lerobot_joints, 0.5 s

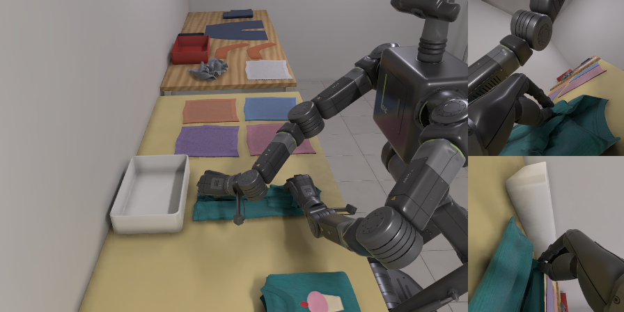R joints 63 -15 -86 36 -5 -84 59, 627 -18 49, 22 -69 -69, 95 0 30, 0, tips 15 40 125, 22 52 126, 2 47 125, -12 47 122, -28 49 110. L joints 63 44 -115 107 58 32 -6, 329 -14 57, 19 -76 -62, -15 60 -79, 0, tips 13 -39 125, 21 -50 126, 8 -52 126, -13 -48 121, -27 -49 110. Torso joints 300. Base. Camera 535 998 823, 0 -85 -53, -100 2 -3
{"right_j1.pos": 63.5, "right_j2.pos": -15.2, "right_j3.pos": -86.5, "right_j4.pos": 35.7, "right_j5.pos": -4.7, "right_j6.pos": -84.2, "right_j7.pos": 59.3, "right_grip.pos": 0, "right_thumb_x.pos": 15.2, "right_thumb_y.pos": 40.0, "right_thumb_z.pos": 124.8, "right_index_x.pos": 21.7, "right_index_y.pos": 51.7, "right_index_z.pos": 126.1, "right_middle_x.pos": 2.3, "right_middle_y.pos": 47.0, "right_middle_z.pos": 125.1, "right_ring_x.pos": -12.5, "right_ring_y.pos": 46.9, "right_ring_z.pos": 122.0, "right_little_x.pos": -28.1, "right_little_y.pos": 48.9, "right_little_z.pos": 109.5, "left_j1.pos": 62.8, "left_j2.pos": 44.5, "left_j3.pos": -115.0, "left_j4.pos": 107.3, "left_j5.pos": 57.9, "left_j6.pos": 32.1, "left_j7.pos": -6.2, "left_grip.pos": 0, "left_thumb_x.pos": 13.5, "left_thumb_y.pos": -38.6, "left_thumb_z.pos": 124.7, "left_index_x.pos": 21.5, "left_index_y.pos": -50.5, "left_index_z.pos": 125.7, "left_middle_x.pos": 8.4, "left_middle_y.pos": -52.0, "left_middle_z.pos": 126.1, "left_ring_x.pos": -13.0, "left_ring_y.pos": -47.6, "left_ring_z.pos": 121.3, "left_little_x.pos": -27.1, "left_little_y.pos": -49.1, "left_little_z.pos": 109.6, "t1.pos": 299.9, "forward.pos": 0.0, "left.pos": 0.0, "turn_left.pos": 0.0}

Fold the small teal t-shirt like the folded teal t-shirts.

{"right_j1.pos": 63.1, "right_j2.pos": -14.9, "right_j3.pos": -85.2, "right_j4.pos": 37.9, "right_j5.pos": -4.9, "right_j6.pos": -83.0, "right_j7.pos": 62.1, "right_grip.pos": 0, "right_thumb_x.pos": 20.4, "right_thumb_y.pos": 78.8, "right_thumb_z.pos": 103.4, "right_index_x.pos": 18.4, "right_index_y.pos": 27.5, "right_index_z.pos": 114.0, "right_middle_x.pos": 5.6, "right_middle_y.pos": 36.7, "right_middle_z.pos": 119.1, "right_ring_x.pos": -12.5, "right_ring_y.pos": 47.0, "right_ring_z.pos": 122.0, "right_little_x.pos": -28.0, "right_little_y.pos": 48.8, "right_little_z.pos": 109.5, "left_j1.pos": 64.0, "left_j2.pos": 46.3, "left_j3.pos": -116.9, "left_j4.pos": 106.6, "left_j5.pos": 55.0, "left_j6.pos": 34.8, "left_j7.pos": -3.2, "left_grip.pos": 0, "left_thumb_x.pos": 20.4, "left_thumb_y.pos": -76.9, "left_thumb_z.pos": 104.4, "left_index_x.pos": 18.6, "left_index_y.pos": -28.5, "left_index_z.pos": 114.8, "left_middle_x.pos": 4.9, "left_middle_y.pos": -40.0, "left_middle_z.pos": 119.8, "left_ring_x.pos": -13.0, "left_ring_y.pos": -47.3, "left_ring_z.pos": 121.2, "left_little_x.pos": -27.0, "left_little_y.pos": -49.1, "left_little_z.pos": 109.6, "t1.pos": 300.0, "forward.pos": 0.1, "left.pos": 0.0, "turn_left.pos": 0.0}
